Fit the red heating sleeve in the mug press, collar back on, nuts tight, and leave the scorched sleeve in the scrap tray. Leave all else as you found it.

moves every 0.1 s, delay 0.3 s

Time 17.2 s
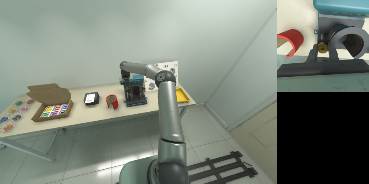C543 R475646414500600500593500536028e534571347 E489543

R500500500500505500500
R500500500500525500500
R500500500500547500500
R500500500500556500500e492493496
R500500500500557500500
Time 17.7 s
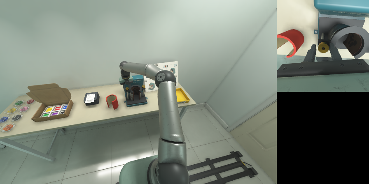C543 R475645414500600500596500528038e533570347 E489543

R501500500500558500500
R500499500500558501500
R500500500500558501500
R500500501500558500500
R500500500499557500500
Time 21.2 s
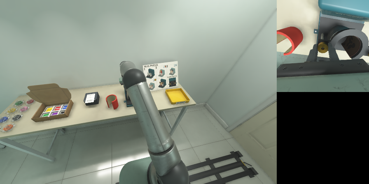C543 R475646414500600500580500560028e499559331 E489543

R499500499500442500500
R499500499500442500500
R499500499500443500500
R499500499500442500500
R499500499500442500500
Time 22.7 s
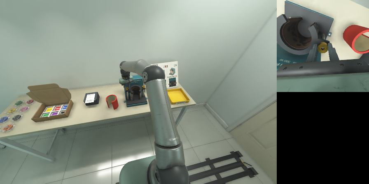C543 R475646414500600500434500425028e520560339 E489543

R500500499500443499500
R500500499500442500500e514508506
R500500499500442500500
R500500499500443500500
R500500499500443500500
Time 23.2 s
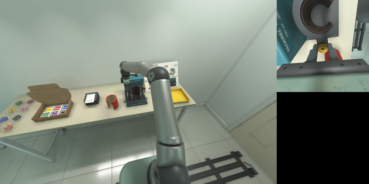C543 R475645414500600500538500407028e526564343 E489543

R500500499500442500500
R499500500500442500500
R499500500500446500500e510510506
R499500500500465500500
R499500500500486500500
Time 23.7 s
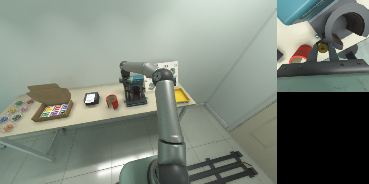C543 R475645414500600500600500493028e532568346 E489543

hold
hold
R499500500500500500510
hold
R500500500500505500500
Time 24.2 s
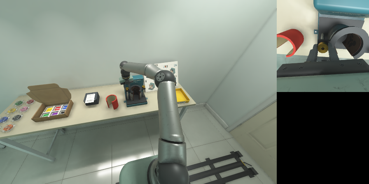C543 R475645414500600500593500536028e533570347 E489543

R500500500500526500500
R500500500500547500500
R500500500500556500500
R500500500500558500500e492492494
R500500500500558500500
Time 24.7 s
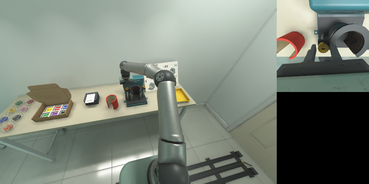C543 R475645414500600500599500510038e531568346 E489543

R500500500500557500500
R500500500500557500500
R500500500500558500500
R500500500500558500500
R500500500500558500500
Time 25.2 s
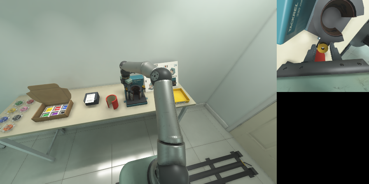C543 R475645414500600500553500415038e526564342 E489543

R500500500500557501500e491495495
R500500500500557501500
R501500500500558500500
R500500499499558500500
R500500500499557500500
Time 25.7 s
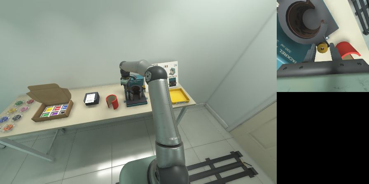C543 R475645414500600500447500415038e519560339 E489543

R500500500500557500500
R500500500500558500500
R500500500500558500500
R500500500500558500500e491498496
R500500500500557500500
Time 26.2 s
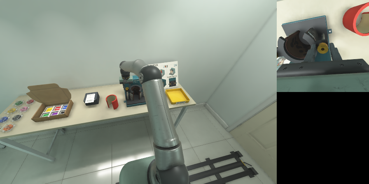C543 R475645414500600500401500510038e512559336 E489543

R501500500500557500500
R500501500500557500500
R500500500500558501500
R500500500500558500500
R500500500500557500500
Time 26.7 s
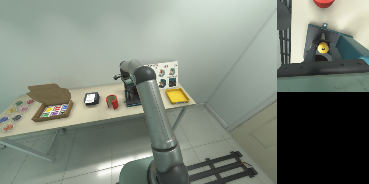C543 R475646414500600499466501594038e505558333 E489543

R499501500500557500500
R500500500500558500500
R500500500500554500500
R500500500500534500500
R500500500500513500462
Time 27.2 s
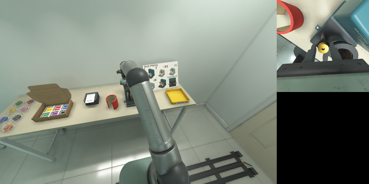C543 R475646414500600499570501572038e497559331 E489543

R500500500500503500500
hold
hold
R500500500500496500500
R500500500500475500500
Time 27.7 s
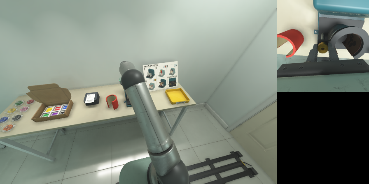C543 R475646414500600500593500536028e495560330 E489543

R500500500500453500500
R500500500500444500500
R499500499501442500500
R499500499501442500500
R499500499500443500500
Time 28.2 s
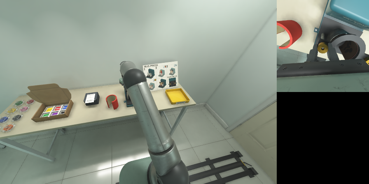C543 R475646414500600500566501576028e499559331 E489543

R499500499500443499500
R499500499500442499500
R499500499500442500500
R499500499500442500500
R499500499500442500500
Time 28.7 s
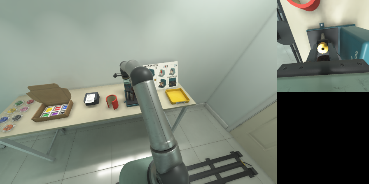C543 R475646414500600500461500592028e506558334 E489543

R499500499500442500500
R499500498500442500500
R499500498500442500500
R499500498500443500500
R500500498500443499500
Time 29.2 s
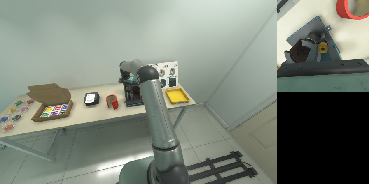C543 R475646414500600500400500505028e513559336 E489543

R500500498500442499500e515505507
R500500499500442499500
R500500499500442499500
R500500499500442499500
R500500499500442500500
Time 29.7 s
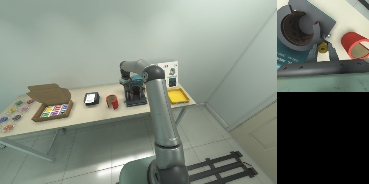C543 R475645414500600500452500412028e520561340 E489543

R500500499500443500500
R500500499500443500500
R500500499500442500500
R500500499501442500500
R499500499501442500500
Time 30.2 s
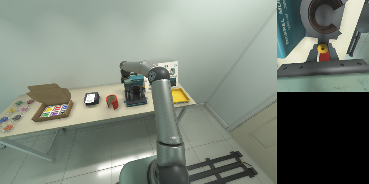C543 R475645414500600500557500418028e526564343 E489543

R499500499500442500500e512511507
R499500499500446500500
R499500499500466500500
R499500499500487500500
R499500499500496500500
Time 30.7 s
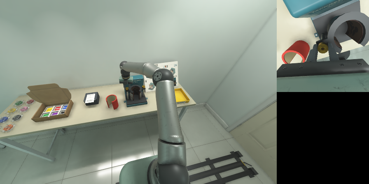C543 R475645414500600500599500515028e532569346 E489543

hold
hold
R499500499500501500510
hold
hold
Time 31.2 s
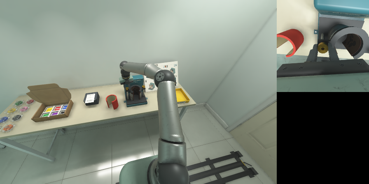C543 R475645414500600500593500537028e533569346 E489543

hold
R500500501500504500500
R500500500500525500500
R500500500500547500500
R500500500500556500500
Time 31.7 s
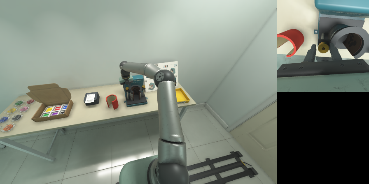C543 R475645414500600500594500535038e533569346 E489543

R500500500500558500500
R500500500500558500500
R500500500500558500500e492495496
R500499500500557500500
R501500500500557501500
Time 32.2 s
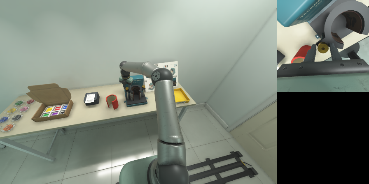C543 R475645414500600500584500446038e527564343 E489543

R500500500500558501500
R500500500500558500500
R500500500499557500500
R500500500499557500500
R500500500500558500500
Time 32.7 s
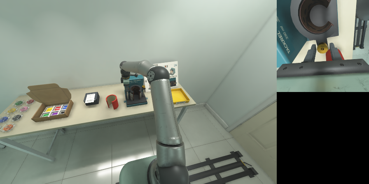C543 R475645414500600500488500401038e521561340 E489543

R500500500500558500500
R500500500500557500500
R500500500500557500500
R500499500500558500500
R500500500500558500500
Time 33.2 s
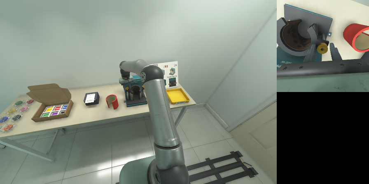C543 R475645414500600500406500467038e514559337 E489543

R500500500500557501500
R500500500500557501500e491499496
R500500500500558500500
R500501500500558500500
R500500500500557500500
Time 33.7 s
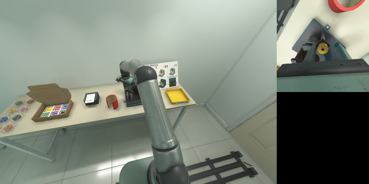C543 R475645414500600500429500570038e507558334 E489543

R500500500500557500500
R500500500500558500500
R500500500500558500500
R500500500500557500500
R500500500500553500500
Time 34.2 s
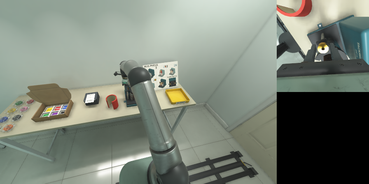C543 R475645414500600500532500595038e499558331 E489543

R500500500500534500500
R500500500500514500462
hold
hold
hold
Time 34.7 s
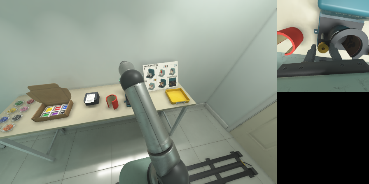C543 R475645414500600500593500537036e494560330 E489543

R500500500500496500500
R500500500500476500500
R500500500500454500500e514496504
R499500500500445500500
R499500499500443500500
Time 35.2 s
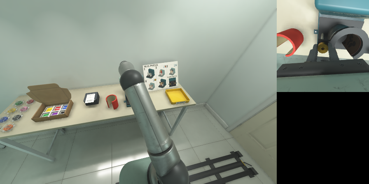C543 R475645414500600500586500551028e495559330 E489543

R499500499500443500500
R499499499500443500500
R499499499500443500500
R499499499500444500500
R499499499500443500500
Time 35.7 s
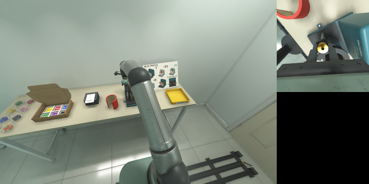C543 R475645414500600500495500600028e503558332 E489543

R499499499500443500500
R499499499500443500500
R499499499500443500500
R499499498500444500500
R499499498500444500500e516502506
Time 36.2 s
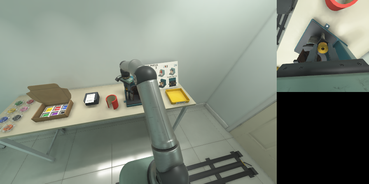C543 R475645414500600500409500541028e509558335 E489543

R499498498500443500500
R500498498500443500500
R500498498500443500500
R500498498500443499500
R500498499500443499500
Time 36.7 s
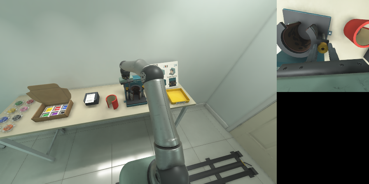C543 R475645414500600500422500438028e517559338 E489543

R500498499500444500500
R500498499500444500500
R500498499500443499500
R500498499500443500500
R500498499500443500500
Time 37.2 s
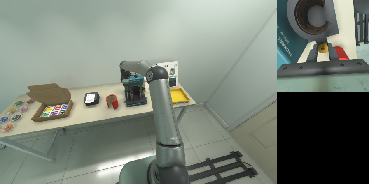C543 R475645414500600500519500402028e523562341 E489543

R500497499500444500500e513508506
R499497499500444500500
R499497499500443500500
R499497499500443500500
R499497499500443500500
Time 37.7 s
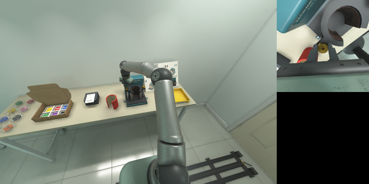C543 R475645414500600500596500472028e530566344 E489543

R499497499500447500500
R499497499500466500500e509509505
R499499499500487500500e509510505
R499501500
hold
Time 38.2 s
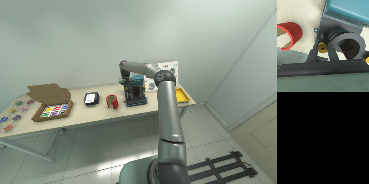C543 R475644414501600500578499562028e534571347 E489543

R499501500500500501500
hold
hold
R500491499500502500500
R500482497500505500500
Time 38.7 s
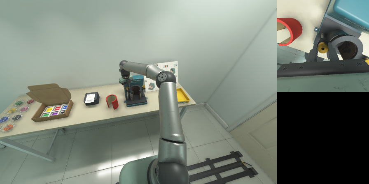C543 R475644414500600500576500564028e536572348 E489543

R502484491500516500500
R505492485500530500500
R507498477499543500500
R507501471499552500500
R508502469500557500500e506471477
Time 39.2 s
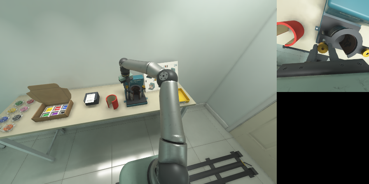C543 R476638410500600500590500543028e537566344 E489543

R509502470500558500500
R509502470499558501500
R508503470499558501500
R508504470499558500500
R507507473499558499500
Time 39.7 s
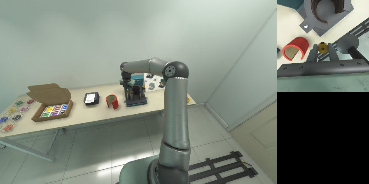C543 R480639394500600500581500441028e538550331 E489543

R505519480500557500500
R504533488500556500500
R503548497499557500500
R501559504499557500500
R500563507500555500500
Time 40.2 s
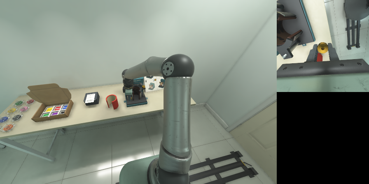C543 R484648381500600500483500401028e531541321 E489543

R500560506501551500500
R500547504501536500500
R500533503501519500500
R500519501500508500500
R500509500
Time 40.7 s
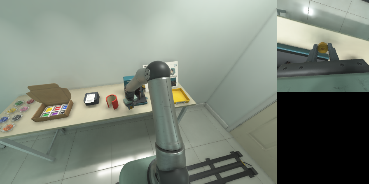C543 R484680383500600499410500457028e518554333 E489543

R500504500
R500502500500499500517
R500501500
hold
hold
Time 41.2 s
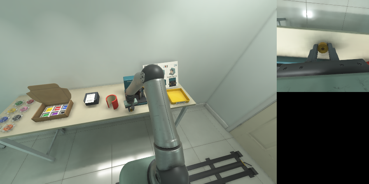C543 R484686384500600499407500463045e516557336 E489543

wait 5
R501501500
hold
hold
hold
R500487500e506492495
R501471500500504500500e509483487
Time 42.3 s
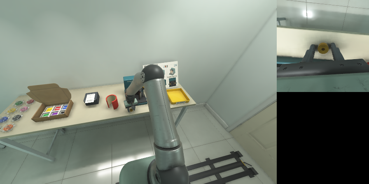C543 R485686384500600499407500463045e516557336 E489543

R507456499501519500500
R513445498500535500500
R517440498500546500500
R520441498500553500500
R519444500499555501500
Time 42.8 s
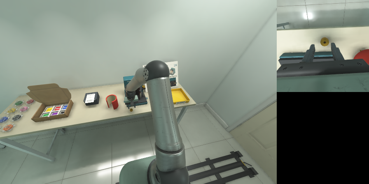C543 R488668383500600500400500491045e519546326 E489543

R519449503499555501500
R517463511499555500500
R515477520500555500500
R514490528500556500500
R514497532499556500500
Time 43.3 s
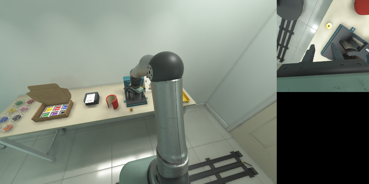C543 R498639385499600500442500582045e519535310 E489543

R513500533500556500500e493515522
R513500533500555500500
R514499532500555500500
R513499533500556500500
R512499532500555500500
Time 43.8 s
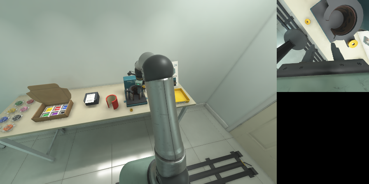C543 R505636402500600499545501589045e515542320 E489543

R512499530501551500500
R510501523501539499500
R507503515500527500500e486518512
R504508510500519500500e475521509
R501518506500510500500e479518507
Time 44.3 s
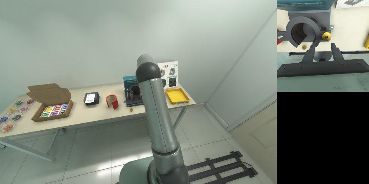C543 R512636418500600500599500514045e510553331 E489543

R501524503501504500500e489512506
R502520501
R500511500
R499505500
R500502500500500500460
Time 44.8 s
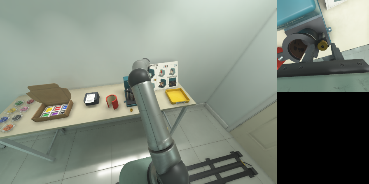C543 R513645422500600500600500495045e502562335 E489543

R500501500500500500460
R500500500500500500460
R501500500500500500490
R501500500500500500490
R501500500500500500490
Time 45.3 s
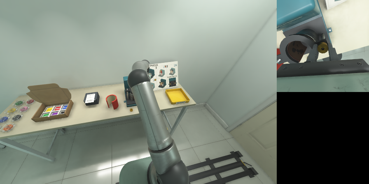C543 R513646422500600500600500495028e502562335 E489543

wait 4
R501500500500476500500
R501500500500452499500
R500500500500445499500
R500500500500445499500
R500500500500445499500
R500500500500445500500
R500500500500444500500
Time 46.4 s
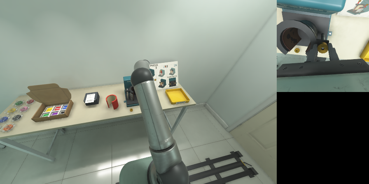C543 R513646422500600500581500559028e507560336 E489543

R500500499500444500500
R499500499500445500500
R499500499500445500500
R499500499500445500500
R499500499500445500500
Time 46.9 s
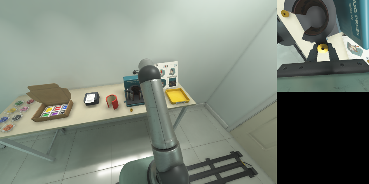C543 R513646422500600500487500599028e515558336 E489543

R499500498500444500500
R500500498500444500500
R500500498500445500500
R500500498500445500500
R500500498500445500500
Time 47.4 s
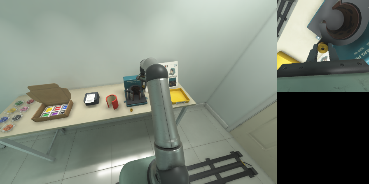C543 R513646422500600500407500536028e522557337 E489543

R500500498500445499500
R500500498500445499500
R501500498500445499500
R501500498500444499500
R501500498500444499500
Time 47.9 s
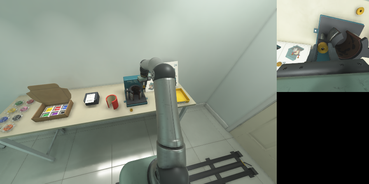C543 R513646422500600500424500435028e530557338 E489543

R501500499500445499500
R501500499500445499500
R501500499500445499500
R501500499500445500500
R501500499500445500500
